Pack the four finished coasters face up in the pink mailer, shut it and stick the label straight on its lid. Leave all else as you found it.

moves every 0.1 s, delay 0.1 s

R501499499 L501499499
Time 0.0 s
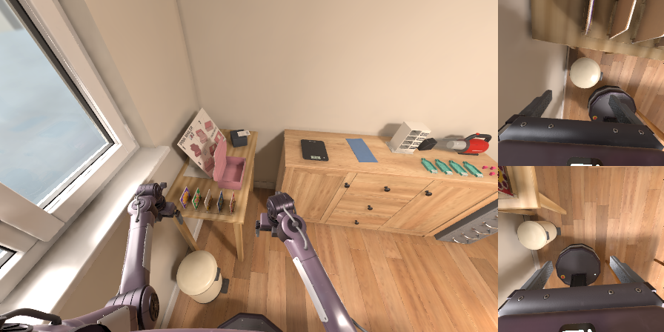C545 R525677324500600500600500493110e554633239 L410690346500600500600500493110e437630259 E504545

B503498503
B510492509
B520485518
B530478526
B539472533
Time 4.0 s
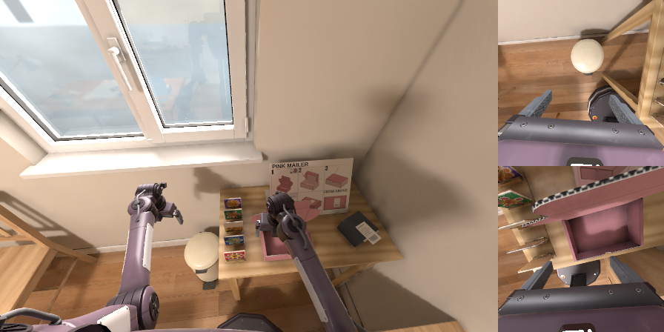C545 R524677324500600500600500493110e552633237 L410690346500600500600500493110e435630259 E504545

B504491512
hold
hold
hold
E488506
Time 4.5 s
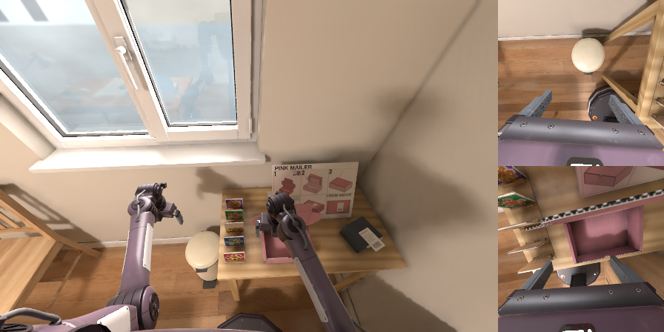C545 R524677324500600500600500493110e554633239 L410691346500600500600500493110e437630259 E504545

E465520
E441533
E432538
E445530
hold
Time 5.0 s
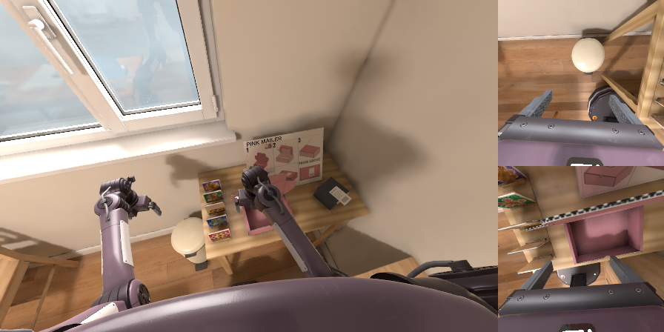C553 R502674328500600500599500516110e550630252 L385688323500600500599500517110e432627245 E490553

hold
hold
hold
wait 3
R501502499 L501502499
R501509499e499509502 L501509499e499508502
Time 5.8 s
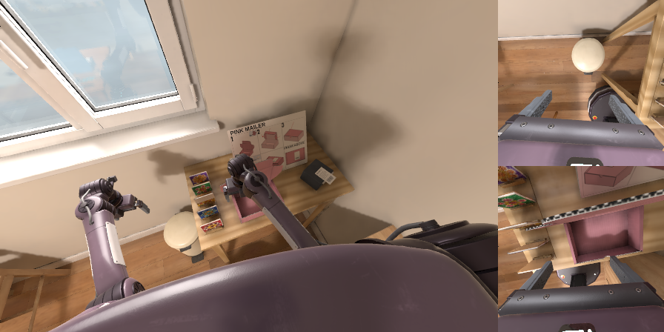C555 R495674328500600500597500524110e549629256 L379687314500600500597500524110e431626240 E486555

R501517499e499518502 L501516499e499517502
R501522500e498521501 L501520500e498521502
R501521500e498520501 L501520500e498520502
R501517499e499520501 L501517499e499520501
R501509499e499514502 L501509499e500514501
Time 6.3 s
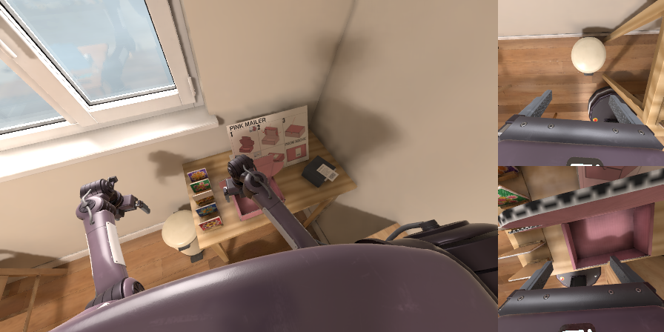C555 R494675328500600500597500524110e549629256 L379688314500600500597500524110e431626240 E486555

hold
L502499499
hold
hold
hold
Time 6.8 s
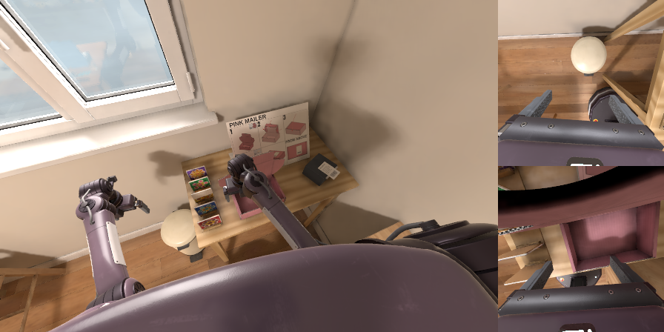C555 R494673328500600500597500524110e549629256 L379687314500600500597500524110e431626240 E486555

hold
R499498500501500500500
R494495500502500500500
R489492500504500500500
R485489500506499499500e498499508
R481486500507499499500e497499509
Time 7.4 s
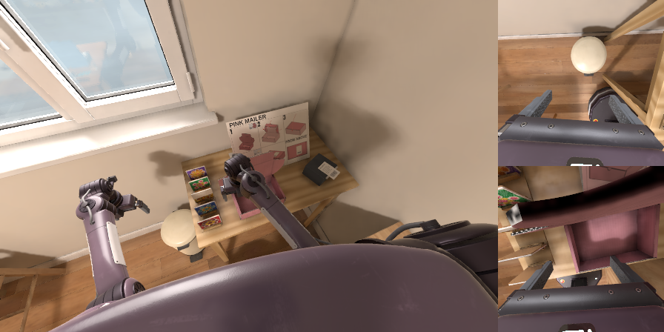C555 R491672329501600503597499524110e549629258 L379687314500600500597500524110e431626240 E486555

R478483499508499500500e497498511
R476482497510499501500e498497513
R473482494511499501500e499497514
R473482491511499502500e499497516
R474482488512499503500e499496515
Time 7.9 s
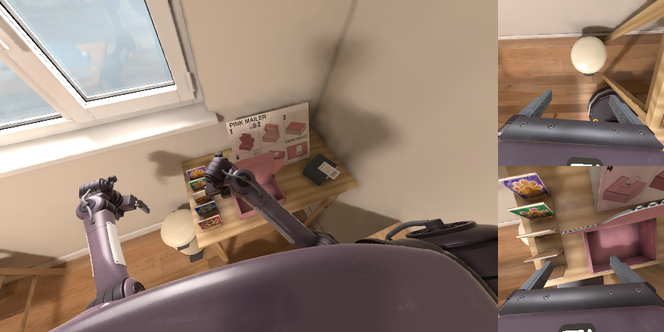C555 R478663328501598521597494525110e549628264 L379687314500600500597500524110e431626240 E486555

R475484485512499504500e498495516
R478486482511498504500e498495516
R481488480511498504500e499495516
R485491480510498505500e499495516
R489494480508497505500e499494514
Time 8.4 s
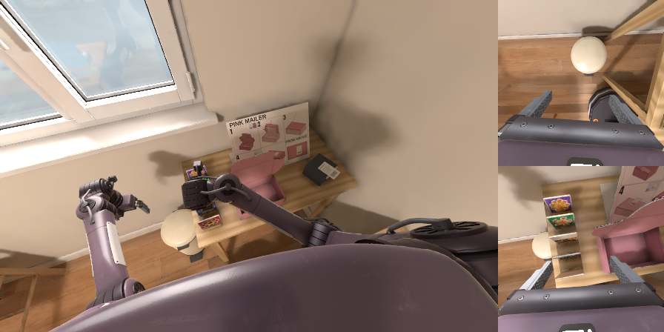C555 R465655319495590542596493527110e549625274 L379687314500600500597500524110e431626240 E486555

R492497480507497505500e499494514
R496499481506497505500e500494513
R499500483505497504500e500495512
R501500485504498503500e500496511
R502501488504498503500e499496509
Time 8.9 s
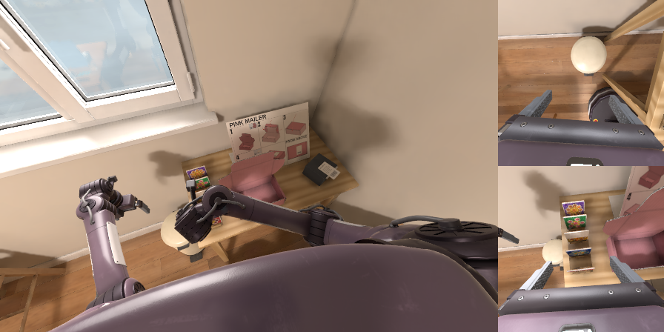C555 R460653309484582554595498532110e550622281 L379687314500600500597500524110e431626240 E486555

R503502491503498503500e498496508
R503502493e499497506
R503501495501499501500e500497504
R503500496e499498503
Re499499501
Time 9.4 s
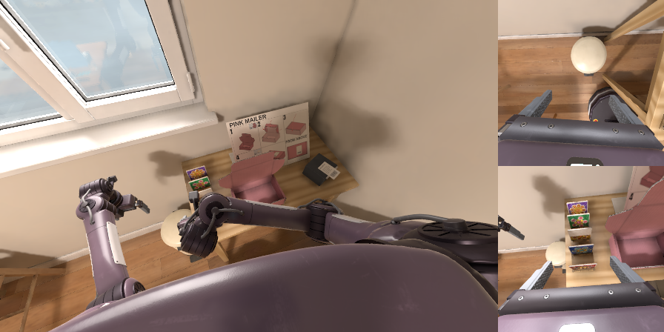C555 R461654305479579558594500535110e550620285 L379687314500600500597500524110e431626240 E486555

hold
hold
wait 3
R502499499
hold
hold
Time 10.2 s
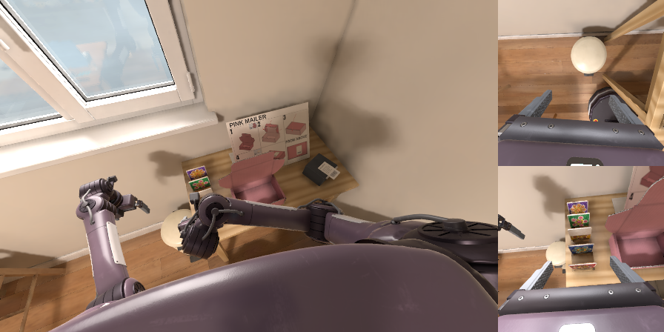C555 R462654304479579558594500535110e550621285 L379687314500600500597500524110e431626240 E486555

R501500499500500500497
R500506501
R499514504e502482530
R498523507e502471542
R498529509
R499525508
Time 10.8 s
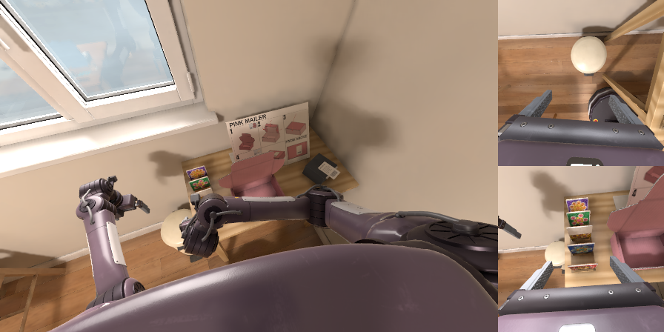C555 R461661306479579558594500535107e550613295 L379687314500600500597500524110e431626240 E486555

R500517505
R500508502
R501502500
R501499499500500500497
R501499499500500500497
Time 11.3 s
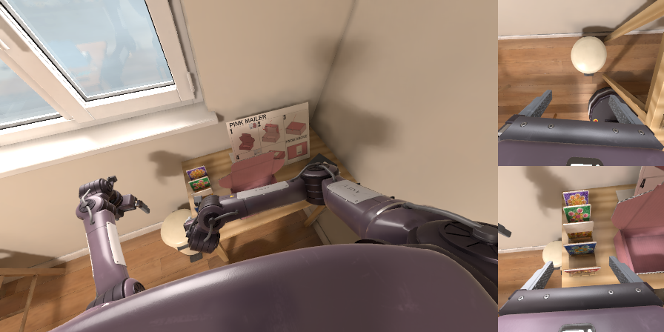C555 R460669309479579558594500535107e548605304 L379687314500600500597500524110e431626240 E486555

hold
hold
R502499499500500500497
hold
hold
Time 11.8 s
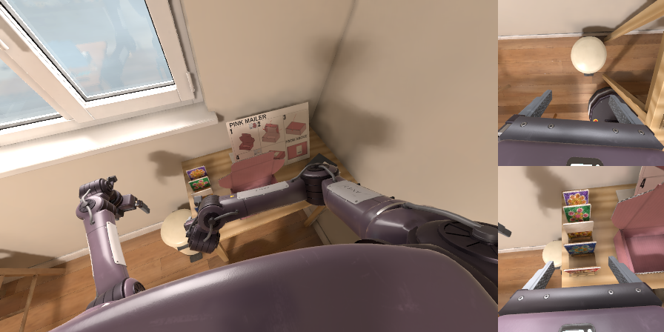C555 R460669309479579558594500535104e548605304 L379687314500600500597500524110e431626240 E486555

hold
R501511499
R501523500
R501526501
R502524501500499500497
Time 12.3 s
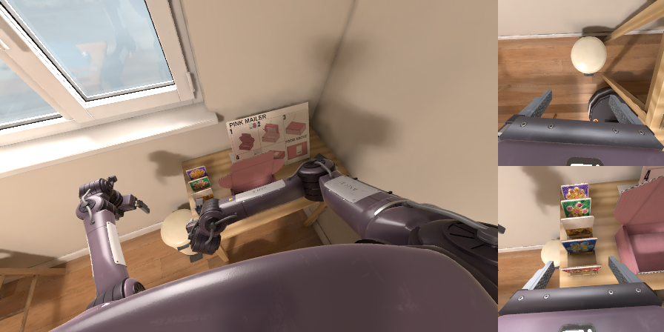C555 R460676309479579558594500535104e546602306 L379687314500600500597500524110e431626240 E486555

R502514500
hold
hold
hold
R501499499500500501497
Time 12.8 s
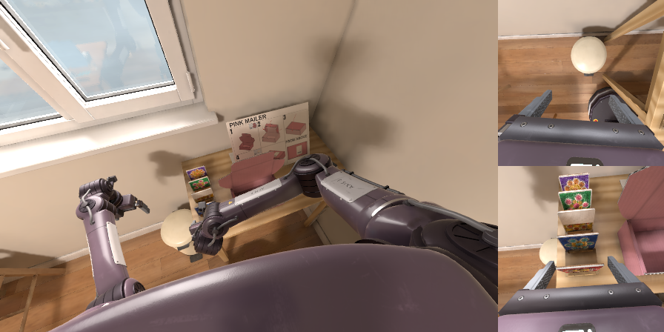C555 R460681309479579558593499535101e543600308 L379687314500600500597500524110e431626240 E486555

hold
R501500499500500500497
hold
R501499499500500500497
hold
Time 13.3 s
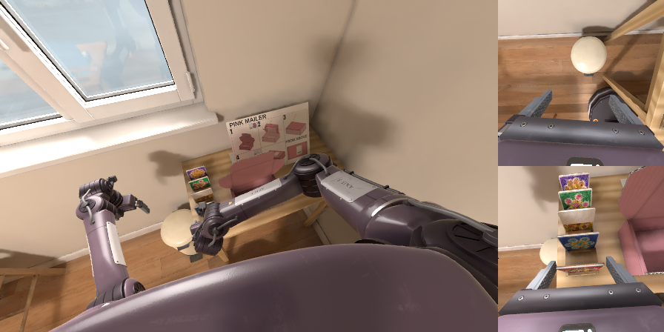C555 R460681309478579558594500535092e543599308 L379687314500600500597500524110e431626240 E486555

R502499500500500500497
hold
R501499499500500500497
Re496498501
hold
